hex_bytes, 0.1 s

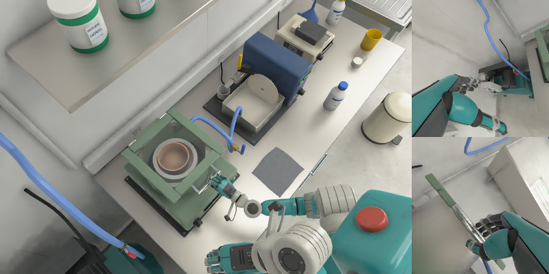R 18 971 327, -64 59 50, -46 -81 36, 22, tips 10 18 82, 13 51 83, 2 49 83, -8 49 81, -20 54 72. L 45 547 52, 0 100 0, 100 0 6, 63, tips 10 8 81, 14 -69 82, 3 -70 83, -8 -70 80, -19 -69 68. Camera 1209, 0 89 46, 100 0 0

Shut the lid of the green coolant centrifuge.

7FA7F87368008008003A38008008008007AD8128007E68138008008007FB7F480C800800800800800800000800800800800800800800800800800800800800800800
